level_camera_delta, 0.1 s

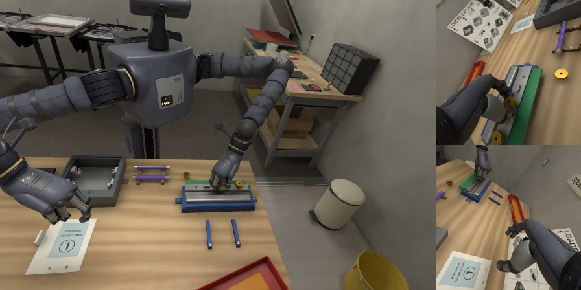R -282 470 295, 1 100 0, 100 -1 -8, 62, tips 15 8 125, 24 86 125, 6 86 125, -10 40 66, -22 39 60. L 83 602 544, 0 100 0, 57 0 82, 20, tips 15 -28 124, 23 -64 125, 7 -64 125, -10 -43 56, -22 -42 51. Base. Camera 670, 8 61 78, 99 -13 0

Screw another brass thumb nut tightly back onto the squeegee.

R501500500500500500501t500500500i500500500m500500500r500500500l500500500 L500500500500523500484t499491498i500502499m500506498r500500500l501501501 B500500500
